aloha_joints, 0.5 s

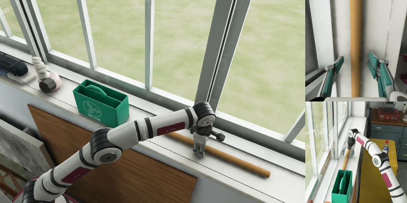R joints 49 43 4 43 2 83 -136, 673 -496 27, 21 -10 -97, -98 -1 -21, 68. Torso joints 508. Camera 53 -560 864, 63 32 -70, 47 -88 2
[0.862, 0.742, 0.075, 0.746, 0.033, 1.440, -2.382, 0.57, 0.508]

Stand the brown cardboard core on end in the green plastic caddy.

[0.862, 0.738, 0.074, 0.754, 0.032, 1.432, -2.382, 0.00, 0.508]
